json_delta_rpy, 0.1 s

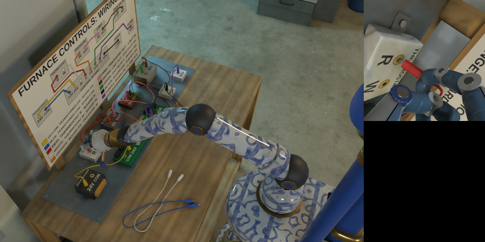R 820 81 909, 80 6 -60, 60 6 80, 12, tips 0 28 103, 6 2 141, -7 2 141. Base. Camera 138 685 2071, 26 -58 -77, -91 -41 1

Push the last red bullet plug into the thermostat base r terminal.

{"arm": {"position": {"x": -3.5, "y": -0.2, "z": -0.6}, "grip": 0.10}}
